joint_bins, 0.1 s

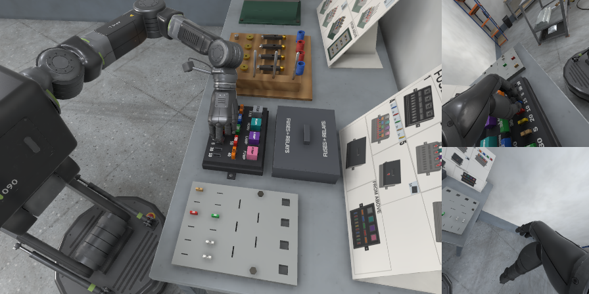R joints 143 51 -84 117 -80 98 -113, 394 -185 322, 0 0 -100, 100 0 0, 96, tips 15 -12 123, 21 106 124, 4 106 125, -13 107 122, -28 104 102. L joints 64 85 -56 106 121 -66 -60, 412 341 38, 4 -7 -100, -29 95 -8, 0, tips 15 -39 124, 25 -53 126, 7 -54 124, -10 -43 56, -22 -42 51. Torso joints 189. Base. Camera 663 -86 655, -30 51 -81, 90 43 -6

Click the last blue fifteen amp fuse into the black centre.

128 128 128 128 128 128 128 255 128 128 128 128 128 128 128 128 128 128 128 128 128 128 128 128 128 128 128 128 128 128 1 128 128 128 128 128 128 128 128 128 128 128 128 128 128 128 128 128 128 128
